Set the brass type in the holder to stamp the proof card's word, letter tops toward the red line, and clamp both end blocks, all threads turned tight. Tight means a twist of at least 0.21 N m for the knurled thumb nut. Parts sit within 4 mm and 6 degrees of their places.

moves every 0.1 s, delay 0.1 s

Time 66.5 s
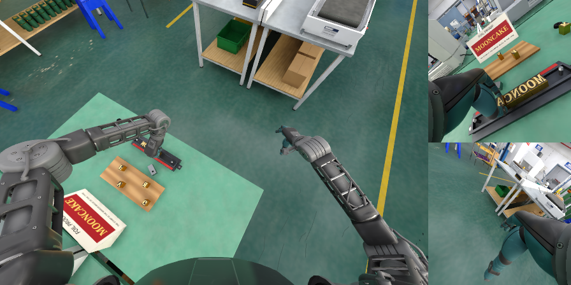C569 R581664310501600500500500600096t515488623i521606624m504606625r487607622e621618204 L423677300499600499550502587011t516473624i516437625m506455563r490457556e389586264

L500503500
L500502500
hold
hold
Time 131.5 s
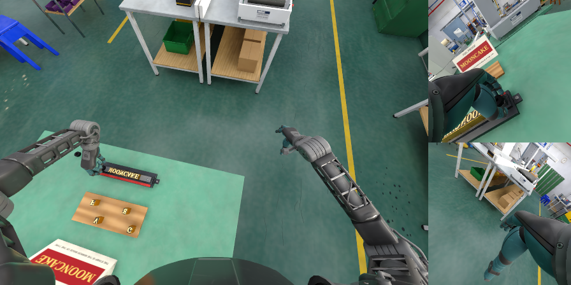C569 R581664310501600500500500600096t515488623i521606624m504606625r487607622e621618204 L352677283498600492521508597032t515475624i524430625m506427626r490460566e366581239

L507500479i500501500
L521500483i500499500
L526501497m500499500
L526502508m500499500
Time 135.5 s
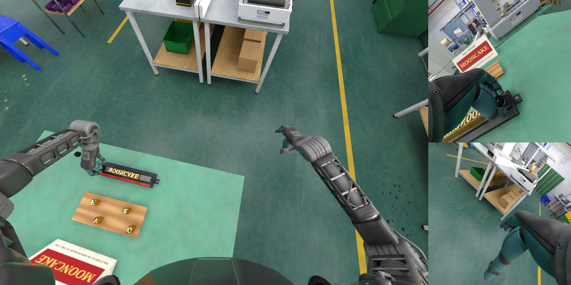C569 R581664310501600500500500600096t515488623i521606624m504606625r487607622e621618204 L352677283498600492521508597031t514475624i524430625m506427626r490460566e366582239

L507500479i500500501
L521500483i500499500m500501500
L527501497
L527502508t492494499
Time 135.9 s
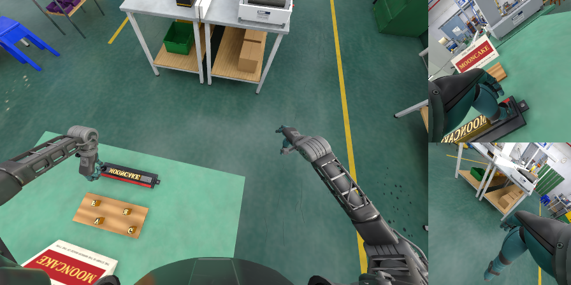C569 R581664311500600500500500600096t515488623i521606624m504606625r487607622e622618204 L355676277497600494521507598036t525482625i524431625m507431625r490460566e363579232

L515503516t491492499
L494500521t497497499
L478499515t499500500
L471499505
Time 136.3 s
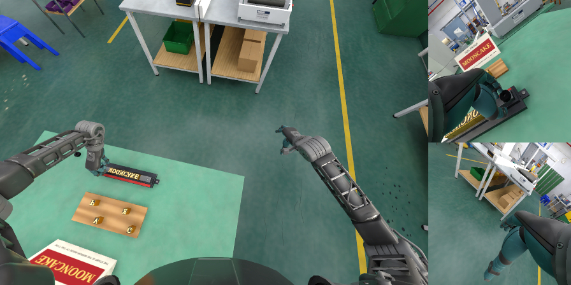C569 R581664310501600500500500600096t515488623i521606624m504606625r487607622e621618204 L358677283498600492521508597032t515475624i523423626m506431625r490460566e365582238

L477498494i500508499
L487498486500497500500
L504500489499479500500i500501500e499498498
L515500499499463501500i500499500
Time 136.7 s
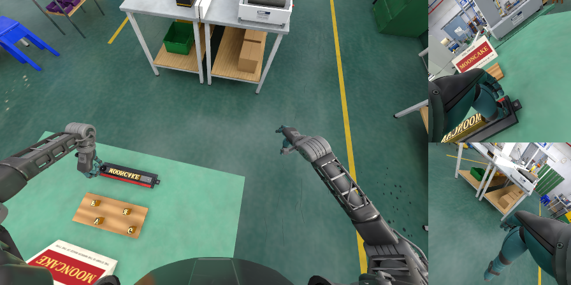C569 R581664311501600500500500600096t515488623i521606624m504606625r487607622e621618204 L351677279499600492516508598029t515476624i524432625m506431625r490460566e364581236

L514500505500472500500
L506501502500489500500
hold
hold
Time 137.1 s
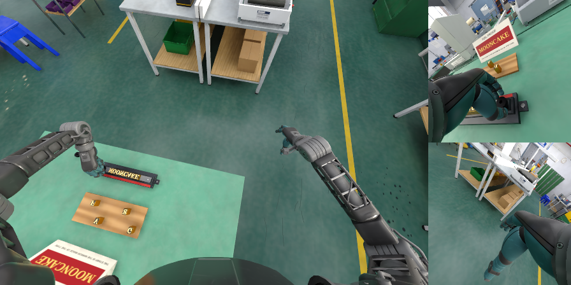C569 R581663310501600500500500600096t515488623i521606624m504606625r487607622e621618204 L355677280501600492483508598030t515476624i524431625m506431625r490460566e365582238

L500500500
hold
hold
hold
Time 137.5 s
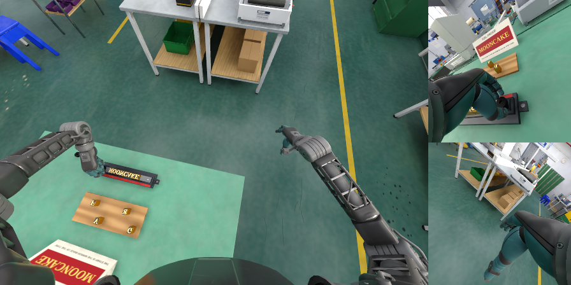C569 R581663310501600500500500600096t515488623i521606624m504606625r487607622e621618204 L355677280501600492484508598030t515476624i524431625m506431625r490460566e365582238

Lt500495500i500504500m500505500
L501500500499500499500
Lt501500500i500504500m500505500
L500500500t500501500i500504500m500505500
Li500504500m500506500
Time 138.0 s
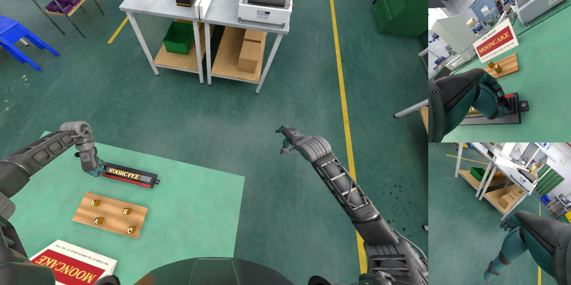C569 R581663311501600500500500600096t515488623i521606624m504606625r487607622e621618204 L356677280502600491484509598024t515474625i524434625m506436626r490460566e366583238

Li500505500m500500499
Lt500497499i499500500m500502499
Lt501484496i499505498m500507497r500500499
L500500501501506500500t502475492i498510496m499513495r500500497
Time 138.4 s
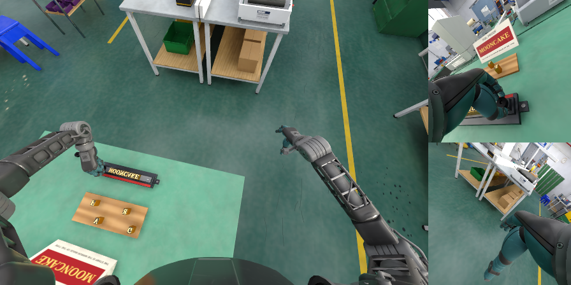C569 R581663310501600500500500600096t515488623i521606624m504606625r487607622e621618204 L356677280502600491484510598023t515475624i524437626m506437626r490460566e366582238

L500500501500512500500t502475492i498512496m499513494
L500500500500515500500t502477493r500500497
L500500501500516500500r500500497
L499500501500516500500
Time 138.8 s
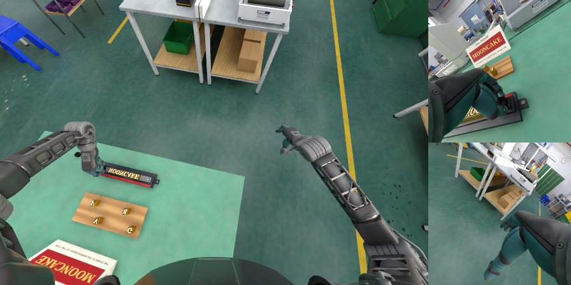C569 R581663310501600500500500600096t515488623i521606624m504606625r487607622e621618204 L356677280500600491501509600019t517472624i523437625m506439625r490460562e365582238

L499499501500516500500t499476492i499513496m500513495r500500497
L499499501500516500500t498473490i499515495m500514494
L498500501500516500500t498471489i498517494m500515493r500499497
L498500501500515500500t498469487m499516492
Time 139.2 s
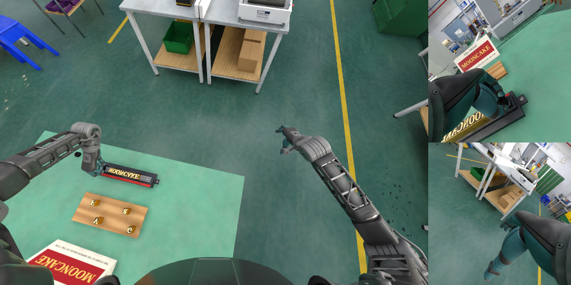C569 R581663310501600500500500600096t515488623i521606624m504606625r487607622e621618204 L356677280498600491524509597018t519472624i524437625m506439625r490460559e365581237

L498499501501514500500t497469487r500499498
L498499501501510500500r500499499
hold
Lt495470488i497518493r500499499
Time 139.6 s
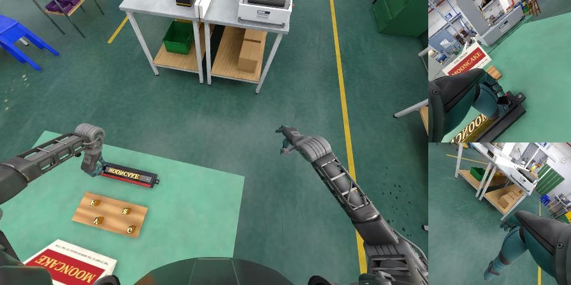C569 R581663310501600500500500600096t515488623i521606624m504606625r487607622e621618204 L356677280497600492540509591018t520471624i524437625m505440625r490458557e364580235

hold
hold
L498499501500507500500t494470487
L498499501500513500500
L498499501500510500500t493470487
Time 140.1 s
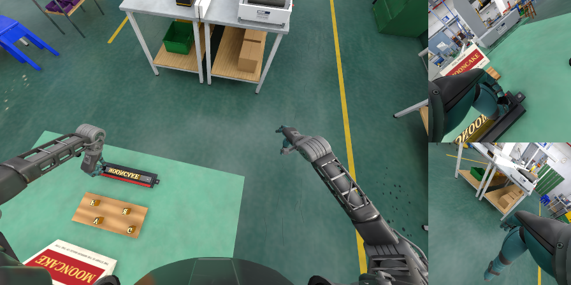C569 R581663310501600500500500600096t515488623i521606624m504606625r487607622e621618204 L356677280497600492545509589018t519471624i523437625m505440625r490457556e363579235

hold
hold
Lt491470488
hold
hold
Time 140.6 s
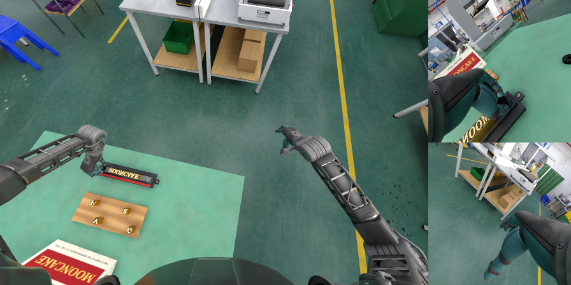C569 R581663310501600500500500600096t515488623i521606624m504606625r487607622e621618204 L355677280497600492550509586018t519471624i523437625m505440625r490457556e363579234

Lt495484495i499509497m501508497
Lt501500500i500499500m500501500
L499498502t501502500i500498500m500498500
L498497502t500504500i500496500m500496500
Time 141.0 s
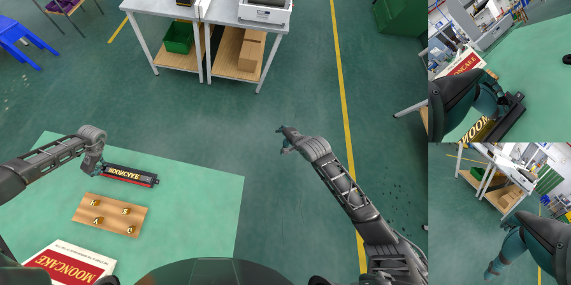C569 R581663310501600500500500600096t515488623i521606624m504606625r487607622e621618204 L355677280497600492550509586020t520473624i523435626m505439626r490457556e363579234

L498497502t498509500i500490500m500487500r500501502
L499496501t497510500i500489500m501484499r500501505
L500490500502500499500t496507500r500501506
L497483500505501498500t497502500i500497500m501496500r500501506
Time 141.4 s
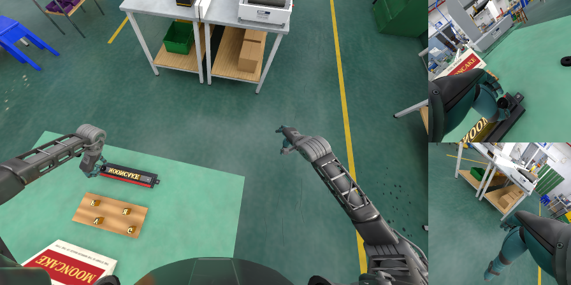C569 R581663311501600500500500600096t515488623i521606624m504606625r487607622e621618204 L355675281497600492551508586042t518482624i523425626m505424625r490458559e363579234

L484481505505505497500m501501500r500501505
L471484512504510497500
L458491519502515498500
L450497523501519500500r500500501
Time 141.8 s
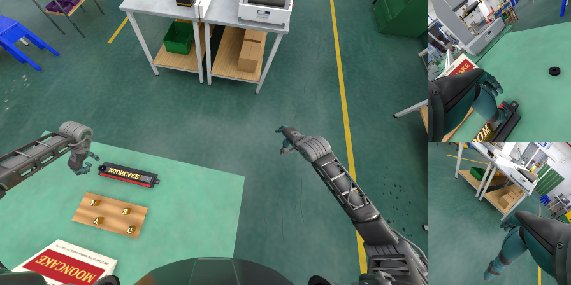C569 R581663310501600500500500600096t515488623i521606624m504606625r487607622e621618204 L347668284500600499559500581044t516483624i523423626m506423625r490459565e360575228

L444500526501520500500e504501511
L443501526500521500500e506503515
L446502525500520501500e508505516
L453505522501518501500
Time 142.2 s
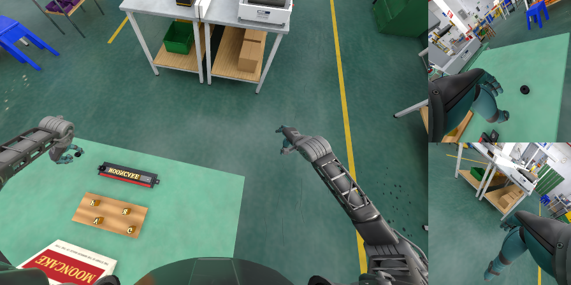C569 R581663310501600500500500600096t515488623i521606624m504606625r487607622e621618204 L323668295501600499580500560044t516483624i523423626m506423625r490459566e361575232

L466513515501513501500
L479521509501508501500
L491521504
L498516501500501500500
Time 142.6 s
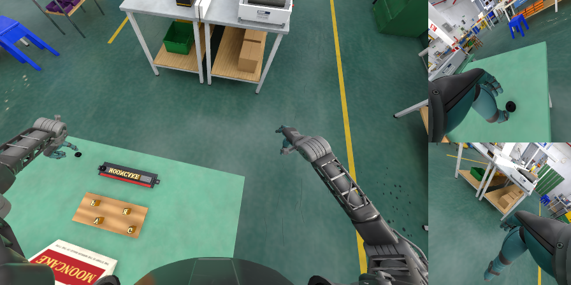C569 R581664310501600500500500600096t515488623i521606624m504606625r487607622e621618204 L310674301500600500589500546044t516483624i523423626m506423625r490459566e366580239

L500509500
hold
hold
hold
L500505500501500500500t499495500i500505500m500504500
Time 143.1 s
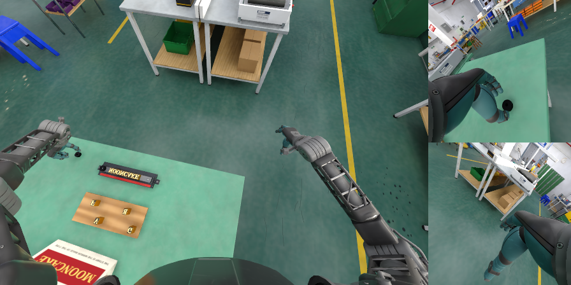C569 R581664310501600500500500600096t515488623i521606624m504606625r487607622e621618204 L310677301500600500589500545044t516483624i523423626m506423625r490459566e368583241

L500511500
L500515500t500495500i500505500m500504500
L500516500500500501500t500496500i500505500m500504500
L500513501t500496500i500505500m500504500
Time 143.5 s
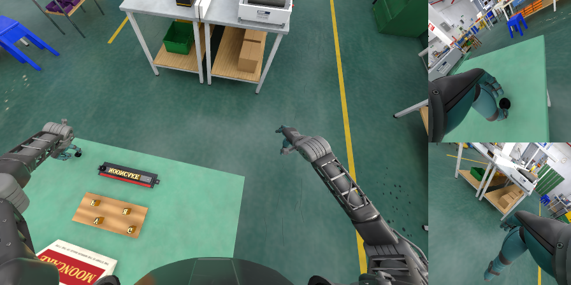C569 R581664310501600500500500600096t515488623i521606624m504606625r487607622e621618204 L310682301500600501589499546034t515478624i523429626m506428625r490459566e369586243

L500509500t500496500i500506500m500504500
L500504500t500496500i500506500m500504500
Lt501496500i500506500m500504500
L501503499500500500500t501495500i500506500m500504500
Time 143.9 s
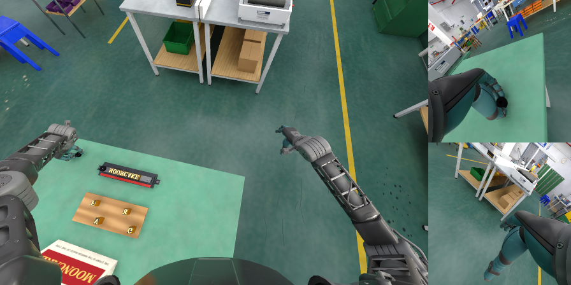C569 R581664311501600500500500600096t515488623i521606624m504606625r487607622e621618204 L310684301500600501589500545025t514475625i523436626m506433625r490459566e372589244

Lt501499500i500501500m500504501
L501503499m500504500
Lt501496499i500503499m500501500
Lt502489498i500507499m500502499r500500499
Lt502483496i499509497m500505497r500500497
L501501499t503479494i498510496m500508496
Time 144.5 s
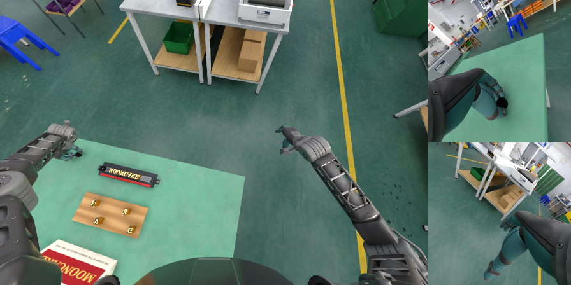C569 R581664311501600500500500600096t515488623i521606624m504606625r487607622e621618204 L309684301500600501589500546022t514475625i524439626m506436626r490459566e371589244

L502494500r500500497
L501484499t502481495i498510497r500500497
L500470500500499500500t502486497i499508498m499505498
L504463499500497500500r500500497
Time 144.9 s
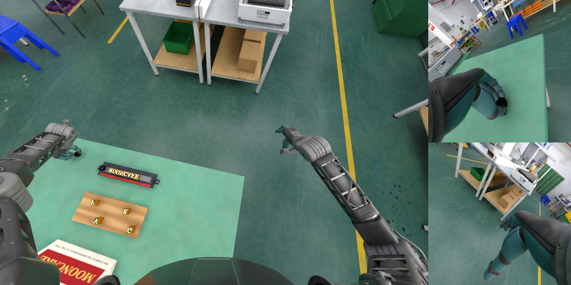C569 R581664310501600500500500600096t515488623i521606624m504606625r487607622e621618204 L310681301500600501589500545020t514473624i524439625m507437625r490459562e369586243

L521468494500488500500m499506498
L540478487500477500500t502484495i498509497m500507497r500499497
L553489483500470500500t502482495i498510497m500508497
L558497481500466499500t502481495r500499498
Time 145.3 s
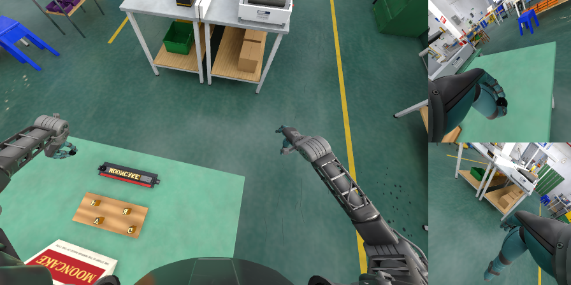C569 R581664310501600500500500600096t515488623i521606624m504606625r487607622e621618204 L319668298499600501580500560020t515473625i524439626m506437625r490459558e364577236

L561500480500464499500i498511497r500499499
L561501480499464499500r500499499e500498500
L561501480499465499500
L561501480500465499500
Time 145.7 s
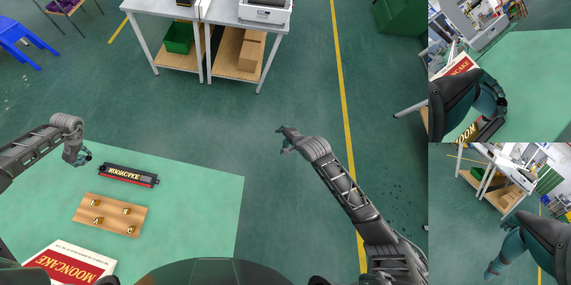C569 R581664310501600500500500600096t515488623i521606624m504606625r487607622e621618204 L344667290499600502541499591020t515473625i524439626m506436625r490458556e363576234

L561501478499464499500
L561501479499464498500
L561501480500464498500
L562501480500464499500
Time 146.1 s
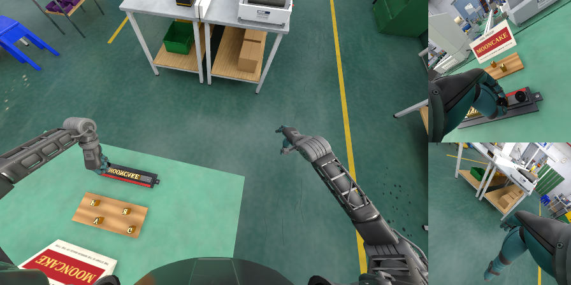C569 R581663310501600500500500600096t515488623i521606624m504606625r487607622e621618204 L370667281499600501491499600020t515473625i524439626m506436625r490457556e361576231

L562501480500464499500
L561501480500465498500
L557500481500467498500
L551501483500470498500
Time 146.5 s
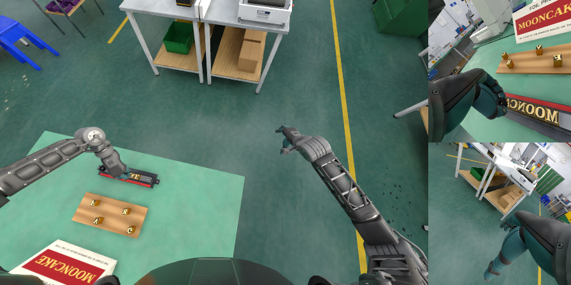C569 R581663311501600500500500600096t515488623i521606624m504606625r487607622e621618204 L395668273498600501443498582020t515473625i524439626m506436625r490457556e358576224

L541505487500475498500
L531509490500481499500t501482495
L518511494500489499500
L506511498e501500504
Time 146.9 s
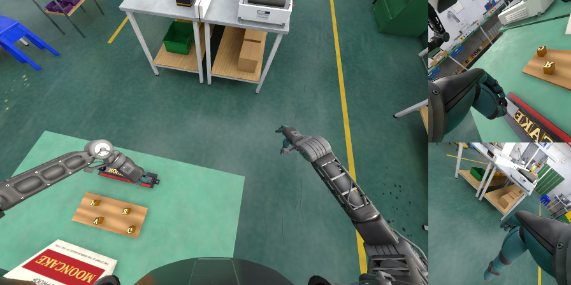C569 R581663310501600500500500600096t515488623i521606624m504606625r487607622e621618204 L413670267499600500418499557020t514473625i524439626m506436625r490457556e357575219

L500508500t501484496i498509497m500507498
L500504501t501487497i498508497m500506498
hold
hold
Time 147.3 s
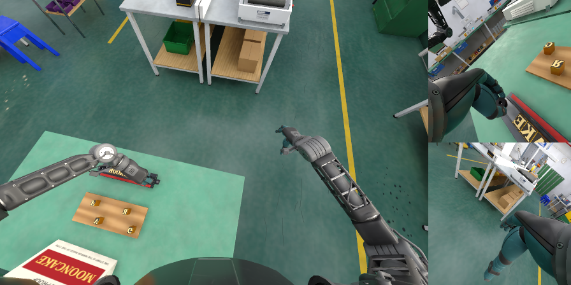C569 R581664311501600500500500600096t515488623i521606624m504606625r487607622e621618204 L415673267500600500416499554020t513473625i524439626m506436625r490457556e358576221

hold
hold
L499500499498500500500
L498501498496500500500
L499503498
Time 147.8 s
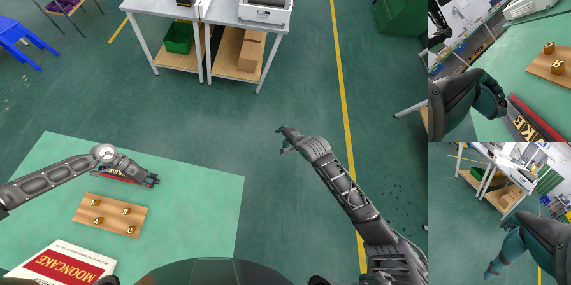C569 R581664310501600500500500600096t515488623i521606624m504606625r487607622e621618204 L415673267500600499416500554020t513473625i524439626m506436625r490457556e358576221

L500505499498500500500
L500505499
L500504500t503486497
L500503500
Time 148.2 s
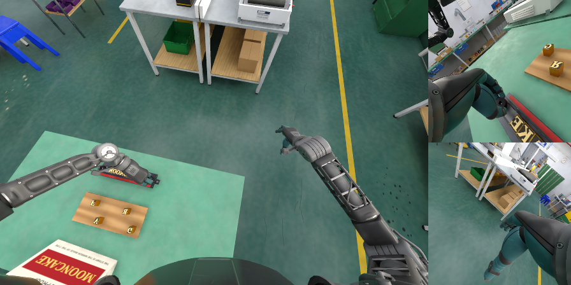C569 R581664310501600500500500600096t515488623i521606624m504606625r487607622e621618204 L414675266500600496416502554020t513473625i524440626m506436625r490457556e358577222

hold
Lt503485496
Lt503483495i499509497m500507497
L500501500500504500500t503481495i499510497m500508497
L500501500500523500500
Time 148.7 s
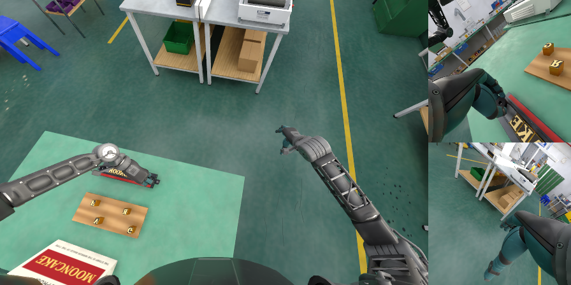C569 R581664311501600500500500600096t515488623i521606624m504606625r487607622e621618204 L414676266500600496416502554020t513473625i524440626m506436625r490457556e358577223

L499501500500543500500t503483495i498509497
L499501500500553500500t503481495i498509497
L499501500500555500500
L499501501500556500500t502482495e516504531
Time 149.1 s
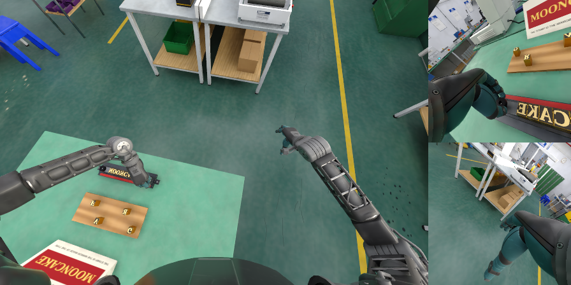C569 R581664311501600500500500600096t515488623i521606624m504606625r487607622e621618204 L414676266498600498463502593019t515473625i524440626m506437625r490457556e362581232

L499500501500552500500
L500498501500533501500
L500497500500513501500
L499497500t501484496m500507497
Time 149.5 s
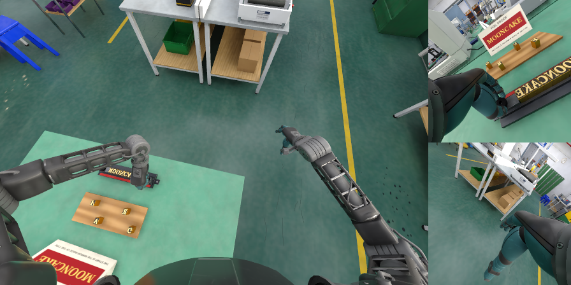C569 R581663310501600500500500600096t515488623i521606624m504606625r487607622e621618204 L414675267497600499521501598019t515473625i525440626m507437625r490457556e368582242

Lt501482495m499508497
hold
hold
L500498501496500499500t501490498i499505498m500504498
L501498501492500498500t501500500i500499500m501500500
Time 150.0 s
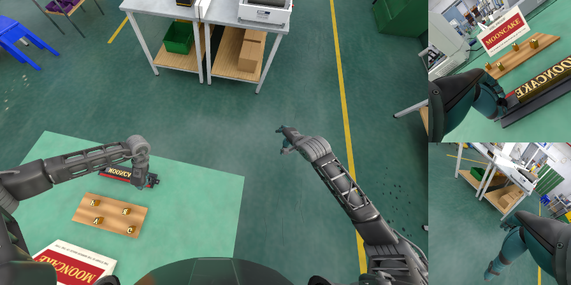C569 R581663310501600500500500600096t515488623i521606624m504606625r487607622e621618204 L413675267496600499522501598019t515473625i525440626m506437625r490457556e368582242

L502498501494500499500t500502500i500498500m501498500
L503499500t500504500i500496500m500496500
L506501499t500505499i500491499m500494499r500501502
L510503498t500503499i500491499m500496500r500501505
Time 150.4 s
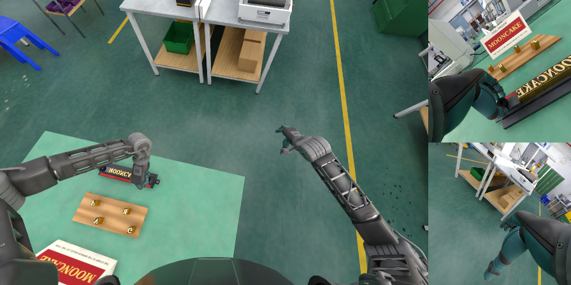C569 R581664310501600500500500600096t515488623i521606624m504606625r487607622e621618204 L414675267498600492522508597025t515476625i525437626m506434625r490457556e369583244

L513504498t500499500i499495500r500502506
L512503499i499500500r500502506
L503502508r500501505
L491501517
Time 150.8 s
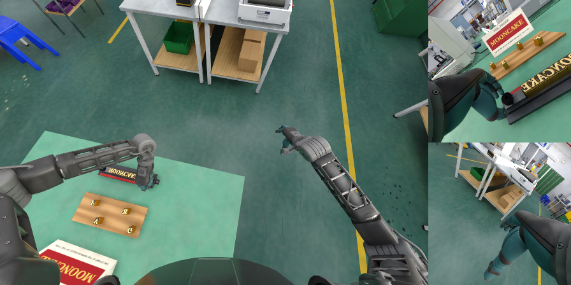C569 R581664310501600500500500600096t515488623i521606624m504606625r487607622e621618204 L419676266498600492522508597032t515477625i524429625m506430625r490460562e371584246

L479500514t500499500
L472500506
L477500494i499509499m500502499
L488499484i500503500m500506499
